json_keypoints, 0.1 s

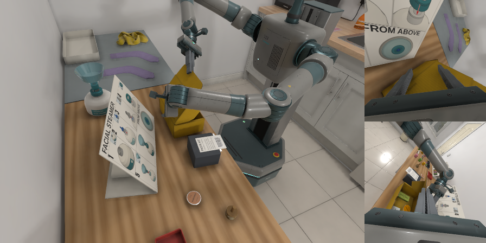R 633 23 255, 39 84 -39, 76 -5 65, 2. L 766 37 111, -5 -71 -71, -31 -66 68, 85. Base. Camera 1039 750 742, -33 -64 -69, -90 43 3
{"right": {"points": [585.9, -77.1, 301.2, 624.2, 23.7, 247.5, 641.0, 22.6, 261.9]}, "left": {"points": [772.9, 121.3, 196.3, 750.0, 1.9, 147.3, 782.8, 71.4, 75.5]}, "base": [0.0, 0.0, 0.000]}

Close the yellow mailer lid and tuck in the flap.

{"right": {"points": [563.3, -79.1, 274.7, 615.7, 20.9, 232.8, 626.9, 20.1, 249.9]}, "left": {"points": [772.0, 120.6, 196.0, 748.8, 1.2, 147.4, 781.8, 70.3, 75.4]}}
